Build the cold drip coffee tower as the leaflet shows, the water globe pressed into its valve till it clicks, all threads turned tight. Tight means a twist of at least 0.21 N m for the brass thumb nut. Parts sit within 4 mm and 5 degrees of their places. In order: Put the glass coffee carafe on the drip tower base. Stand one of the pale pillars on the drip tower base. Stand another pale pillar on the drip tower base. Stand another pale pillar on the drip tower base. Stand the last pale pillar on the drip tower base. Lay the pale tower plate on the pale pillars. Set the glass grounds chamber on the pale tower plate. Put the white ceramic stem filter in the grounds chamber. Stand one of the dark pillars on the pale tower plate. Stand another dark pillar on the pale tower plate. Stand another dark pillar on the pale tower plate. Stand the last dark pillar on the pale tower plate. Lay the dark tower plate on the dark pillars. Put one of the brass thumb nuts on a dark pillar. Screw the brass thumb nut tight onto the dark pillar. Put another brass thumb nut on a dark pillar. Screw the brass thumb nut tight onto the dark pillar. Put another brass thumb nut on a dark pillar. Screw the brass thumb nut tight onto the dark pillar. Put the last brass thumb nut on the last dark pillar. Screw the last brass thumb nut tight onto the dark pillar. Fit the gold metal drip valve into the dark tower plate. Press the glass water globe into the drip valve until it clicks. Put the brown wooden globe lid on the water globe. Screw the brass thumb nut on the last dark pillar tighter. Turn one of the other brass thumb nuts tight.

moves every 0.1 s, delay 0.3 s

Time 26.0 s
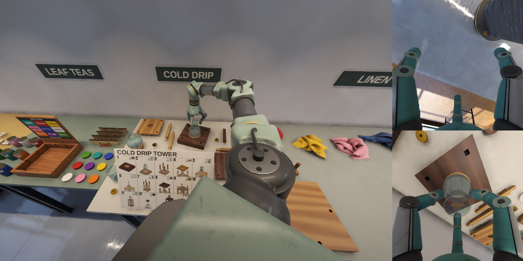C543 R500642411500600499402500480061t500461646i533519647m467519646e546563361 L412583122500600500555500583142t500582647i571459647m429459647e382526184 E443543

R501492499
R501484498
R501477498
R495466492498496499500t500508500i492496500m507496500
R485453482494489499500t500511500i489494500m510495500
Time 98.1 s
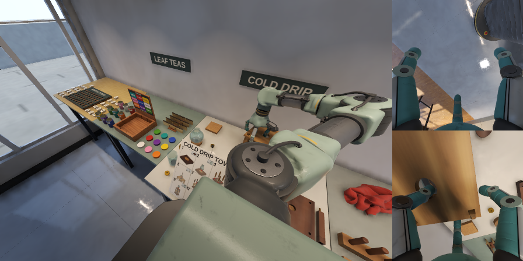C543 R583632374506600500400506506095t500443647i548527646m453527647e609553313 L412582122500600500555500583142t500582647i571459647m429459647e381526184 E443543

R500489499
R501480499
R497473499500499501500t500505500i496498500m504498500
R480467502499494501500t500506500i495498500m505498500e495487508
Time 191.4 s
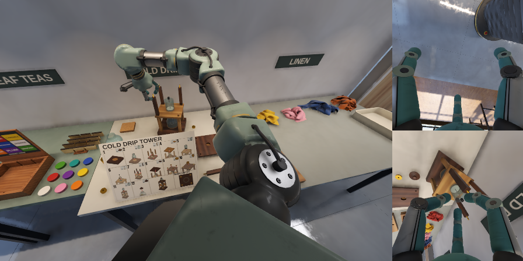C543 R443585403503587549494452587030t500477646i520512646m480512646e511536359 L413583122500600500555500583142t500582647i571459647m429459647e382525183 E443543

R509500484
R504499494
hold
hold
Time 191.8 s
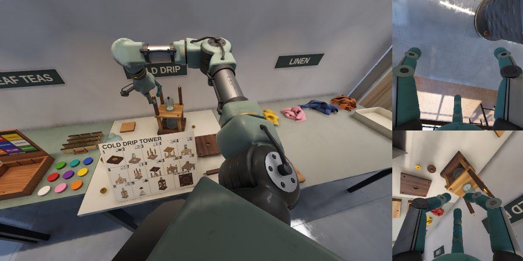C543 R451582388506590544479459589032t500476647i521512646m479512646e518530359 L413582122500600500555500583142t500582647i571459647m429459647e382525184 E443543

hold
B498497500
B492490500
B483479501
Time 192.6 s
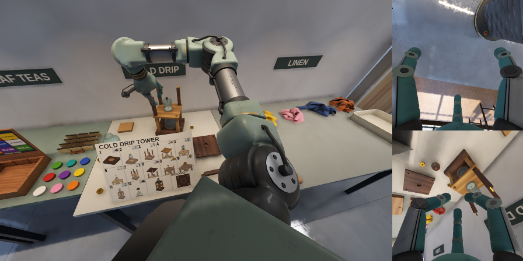C543 R453582386508590542478460589032t500476647i521512647m479512646e520530359 L414583122501600500555499583142t500582647i571459647m429459647e384525184 E443543

B463454501
B467459502
B473467502
B481476501
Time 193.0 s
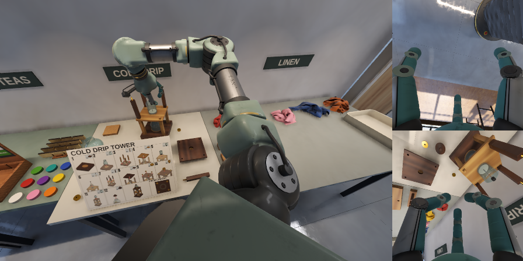C543 R452582386507591542478460589032t500476647i521512647m479512646e515530358 L413582122500600500555500583142t500582647i571459647m429459647e378525182 E443543

B490487500
hold
hold
hold
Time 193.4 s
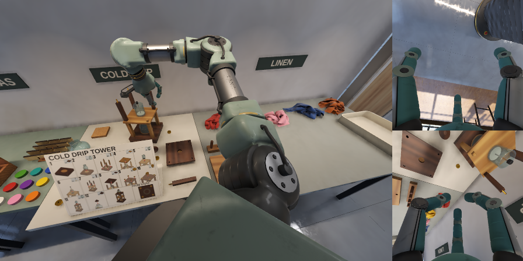C543 R451582386507591542478460589032t500476647i521512647m479512646e515530358 L412582121500600500555500583142t500582647i571459647m429459647e379526183 E443543

hold
hold
hold
hold
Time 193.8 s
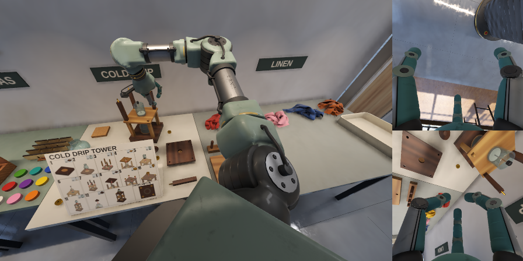C543 R452582386508590542478460589032t500476647i521512647m479512646e519530359 L413583122501600500555500583142t500582647i571459647m429459647e383526184 E443543

hold
hold
hold
hold
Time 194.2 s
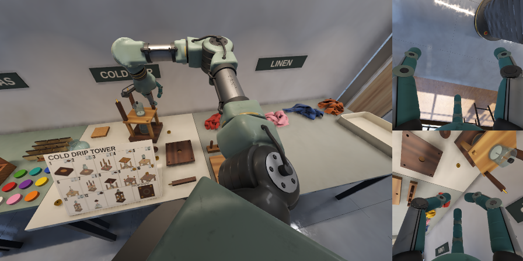C543 R452582386507590542478460589032t500476647i521512647m479512646e518530359 L413582122500600500555500583142t500582647i571459647m429459647e382525183 E443543

hold
hold
R510489494499496493500
R519483487497491485500
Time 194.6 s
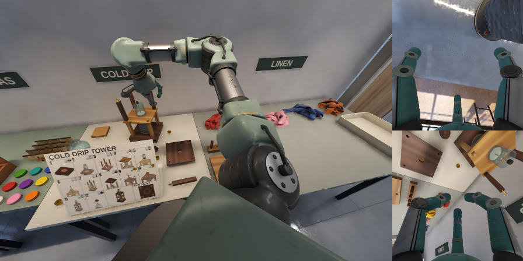C543 R452582386507590542478460589032t500476647i521512647m479512646e519530359 L413582122500600500555500583142t500582647i571459647m429459647e382525184 E443543

R532490476495485476500
R541507466492480471500
R544528460489475469500
R541542459486472471500
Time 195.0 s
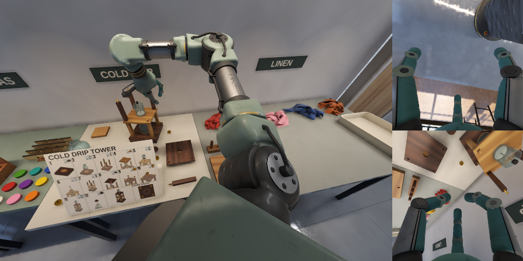C543 R455579384513590541469464588032t500476647i521512647m479512646e518528358 L413582122500600500555500583142t500582647i571459647m429459647e382525183 E443543

R536552459484471473500
R532557460483471475500e493530508
R529560460483472477500e488536508
R526561459482473479500
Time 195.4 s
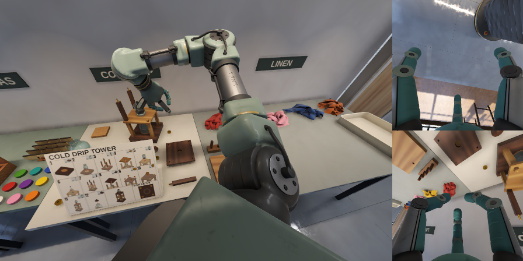C543 R469588372532587537438489578032t500476647i521512647m479512646e520526358 L413582122500600500555500583142t500582647i571459647m429459647e382525184 E443543

R524562459482474480500
R521562459483475481500
R519563459483477482500
R517564459483479483500e472553499
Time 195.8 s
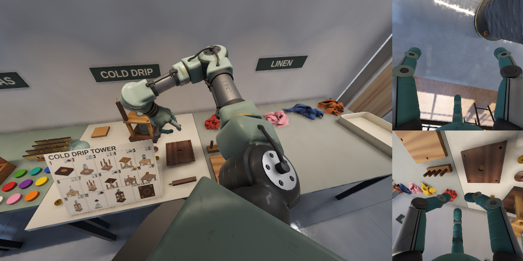C543 R478608359543584533418521553032t500476647i521512647m479512646e517536361 L413582122500600500555500583142t500582647i571459647m429459647e382525184 E443543

R514565459484481484500e471558495
R512565459485482485500
R509565459488485486500
R506564460490487487500
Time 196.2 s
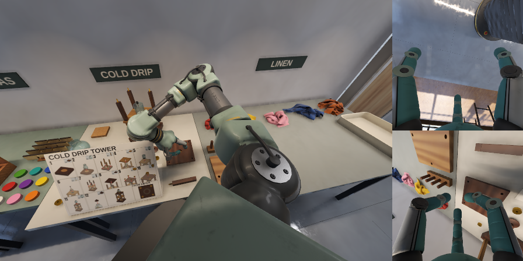C543 R484629345552580529415546525032t500476647i521512647m479512646e509550361 L413582122500600500555500583142t500582647i571459647m429459647e382525184 E443543

R503558464493490489500
R501548469495493491500e472547478
R500530480497496495500e484532485
R500515489
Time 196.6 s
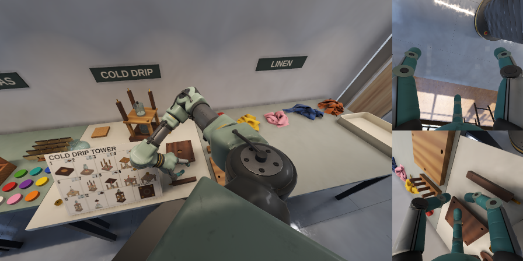C543 R487650332560574528422562504032t500476647i521512647m479512646e498569357 L413583122500600500555500583142t500582647i571459647m429459647e382526184 E443543

R501504497499499500500
hold
hold
R501499500
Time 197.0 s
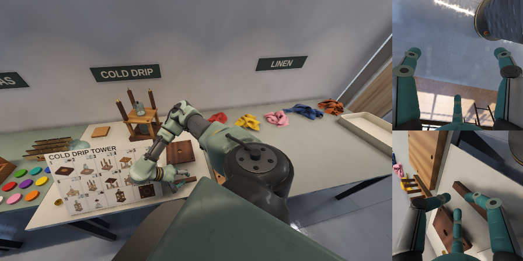C543 R487660326564571529426567498032t500476647i521512647m479512646e491581352 L413582122500600500555500583142t500582647i571459647m429459647e382525184 E443543

hold
hold
R501500500
R501500501
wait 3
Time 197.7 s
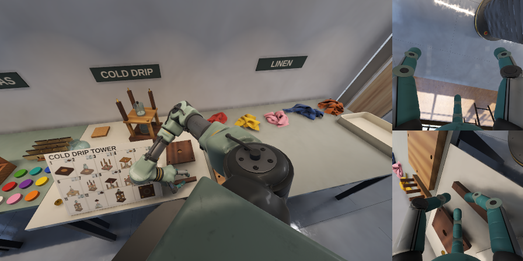C543 R487660326563572529426567497032t500476647i521512647m479512646e492581352 L413582122500600500555500583142t500582647i571459647m429459647e382525184 E443543

R500510500
R500519500
R500519500
R501513500
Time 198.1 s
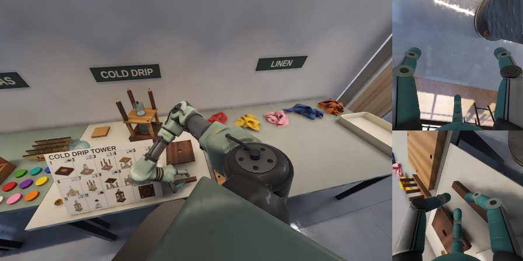C543 R487660326563572529426567497032t500476647i521512647m479512646e492581352 L413582122500600500555500583142t500582647i571459647m429459647e382525184 E443543

R501509500
R501509499
R501509499
R501508500
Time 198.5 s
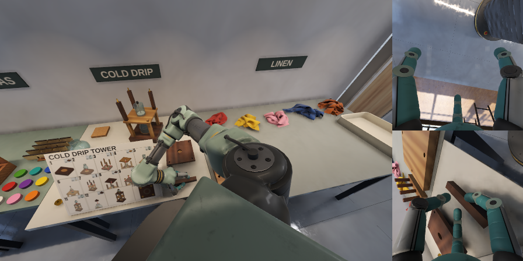C543 R486666326564572529426567497032t500476647i521512647m479512646e492585350 L413582122500600500555500583142t500582647i571459647m429459647e382525184 E443543

hold
hold
R501500500
Rt500505500i496498500m503498500
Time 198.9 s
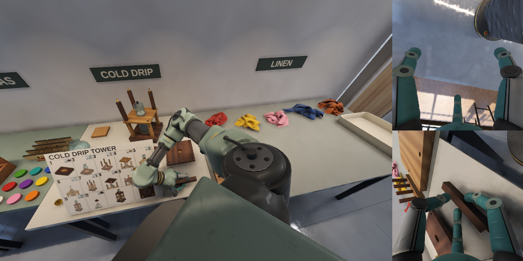C543 R486669326563572529426567497032t500476647i521512647m479512646e492588350 L413582122500600500555500583142t500582647i571459647m429459647e382525184 E443543

Rm504498500
Rt500505500i496498500m504498500
Rt500505500i496498500m504498500
Rt500505500i496498500m504498500
Rt500502499i497499499m503498499
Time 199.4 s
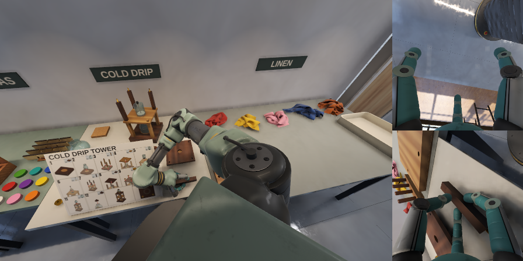C543 R486669326563572529426567497027t500479647i518510647m481511647e492588349 L413582122500600500555500583142t500582647i571459647m429459647e382525184 E443543

Rt500504497i493496496m508496496
Rt500507496i487493493m513493493
Rt500509496i485492492m515493492
Rt500506497
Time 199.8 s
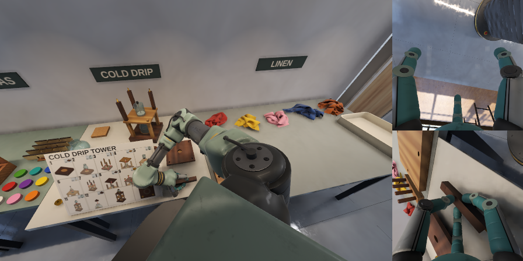C543 R486669326563572529426567497020t500485647i517509647m483509647e492588349 L413582122500600500555500583142t500582647i571459647m429459647e382525184 E443543

hold
Rt500503498i485495492
Rt500502499
Ri485496492
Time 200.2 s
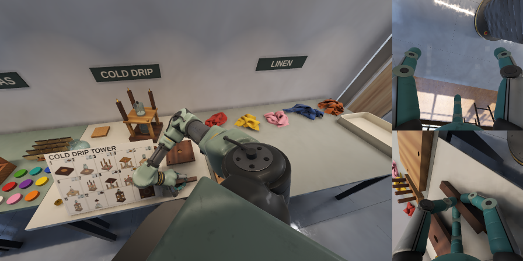C543 R486669326563572529426567497013t500490643i516506646m485506645e492588349 L413582122500600500555500583142t500582647i571459647m429459647e382525184 E443543

Rm514497493
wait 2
R501496500m515497493
R501492500
R501486500i485497493
R501480500m515498493
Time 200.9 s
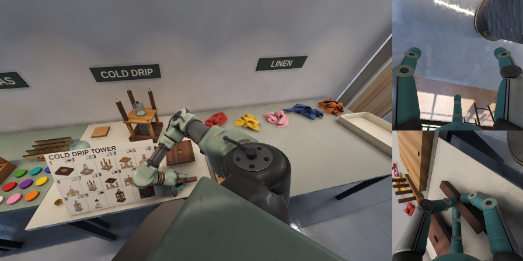C543 R486669326563572529426567497012t500490643i515506645m485505645e492588349 L413582122500600500555500583142t500582647i571459647m429459647e382525184 E443543

R501474500
R501467502501501501500e500476508
R501455511506508508500e512463516
R500444521510516516500e527450523
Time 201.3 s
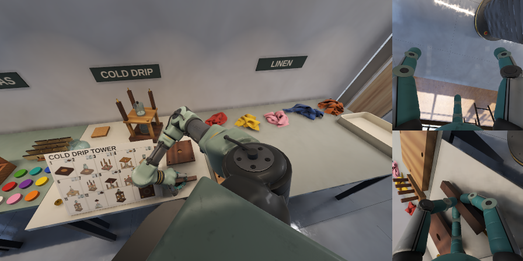C543 R486666326563572529426567497012t500491643i515506645m485505645e491586350 L413582122500600500555500583142t500582647i571459647m429459647e382525184 E443543

R497440529512524524500i484497493e544445527
R492442533510528527500e555449525
R487446536507532528500m516498493
R483449537505534528500t500501500i484497492
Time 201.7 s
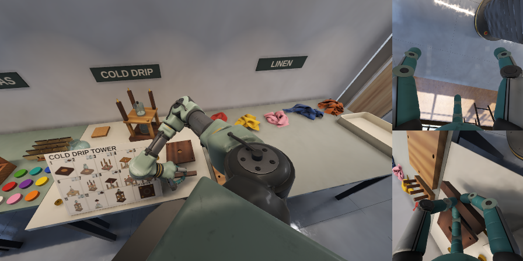C543 R486653329560575528421561505012t500491643i515506645m485506645e495575355 L413582122500600500555500583142t500582647i571459647m429459647e383525184 E443543

R480452538504536527500
R478454539504537526500
R475455540504539524500
R472455541505540523500i483498492
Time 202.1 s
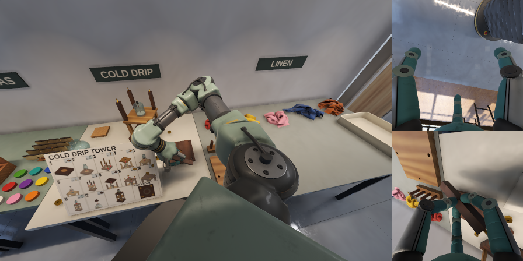C543 R481636340543589519414533539012t500491643i516506646m485506645e513559362 L413582122500600500555500583142t500582647i571459647m429459647e382525184 E443543

R469455543506542522500
R466456545508542520500
R462457547512542519500m516499493
R459460548515540518500
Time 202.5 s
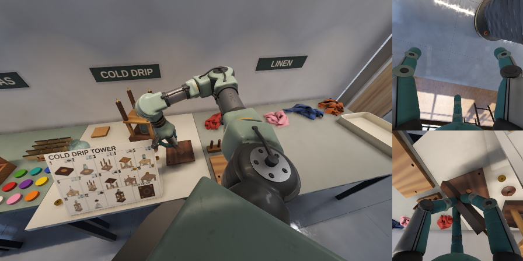C543 R473622352522597509433509574012t500491643i516506646m485506645e527551363 L413582122500600500555500583142t500582647i571459647m429459647e382525184 E443543

R457463548520537516500t500500499
R456467548523533515500
R454473547527526512500
R452480547530519509500t500500501
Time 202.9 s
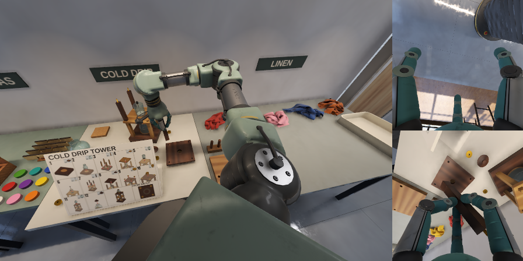C543 R460608368506599514474488596012t500491643i515506646m485506645e527545363 L413582122500600500555500583142t500582647i571459647m429459647e382525184 E443543

R449491547531508502500
R448502546529500496500
R454514538522496493500
R464522528515496494500m516499492
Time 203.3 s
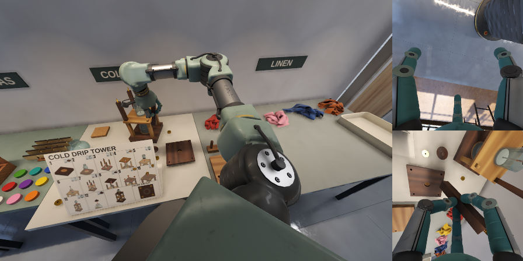C543 R445599385500592539509461592012t500490643i515506646m485506645e516541361 L413582122500600500555500583142t500582647i571459647m429459647e382525184 E443543

R479519516509497496500
Rt500499500
R498504502
Rm517499493
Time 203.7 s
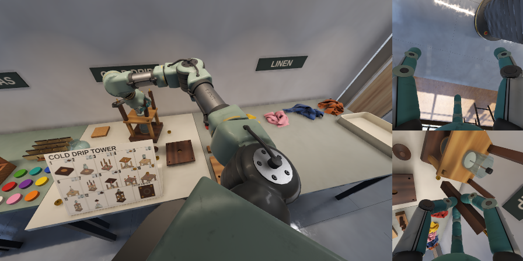C543 R430601399504579562508438578012t500491643i515506646m485506645e498545358 L413582122500600500555500583142t500582647i571459647m429459647e383525183 E443543

hold
Rm516499493
R501502499501500500500
R501506498502501500500m517499492
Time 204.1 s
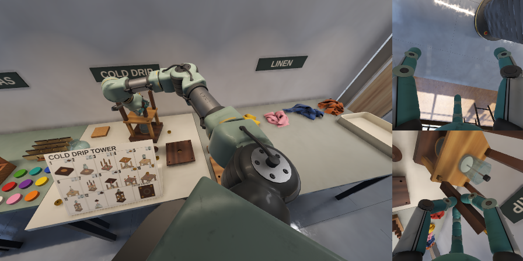C543 R427604401505576565505435576013t500490643i515506646m485506645e494548356 L413582122500600500555500583142t500582647i571459647m429459647e382525183 E443543

R501509497503502500500i483498491
R501511497504503500500
R501509498504503500500i483498492m516499493
R501506498
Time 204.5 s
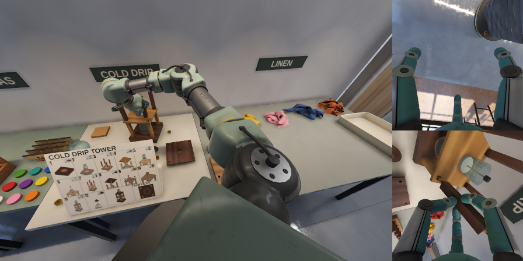C543 R427605401505575565505434575013t500490643i515506646m485506645e494548356 L413582122500600500555500583142t500582647i571459647m429459647e382525183 E443543

R501503499
hold
hold
hold
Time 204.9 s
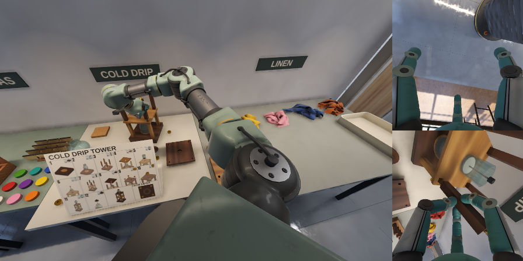C543 R427609400507573568508431572013t500490643i515506645m485506645e492550356 L413582122500600500555500583142t500582647i571459647m429459647e382525183 E443543

hold
hold
hold
R502498499
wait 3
R502499499501501500500
R502500499502502500500
R501502499
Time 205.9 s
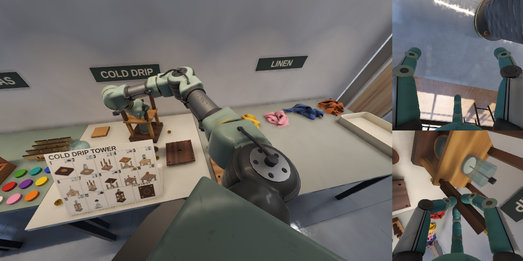C543 R427609400507573568508431572013t500490643i515506645m485506645e492550356 L413582122500600500555500583142t500582647i571459647m429459647e382525183 E443543

R501503499
R501505499t500499501i482499492m517499493
R502506499
R502507500i483499492m516499493
